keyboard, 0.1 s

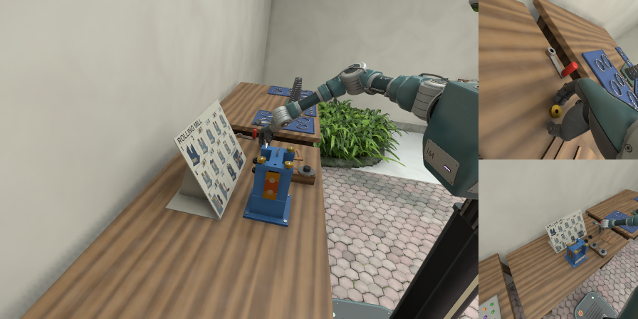R 172 585 1186, 1 100 1, -29 -1 96, 42, tips 15 19 124, 23 75 126, 7 75 125, -10 40 66, -21 39 59. Base. Camera 1362, 4 49 87, 100 -8 0

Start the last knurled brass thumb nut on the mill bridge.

> x17 thumb 0 6 0 index 0 -5 0 middle 0 -6 0
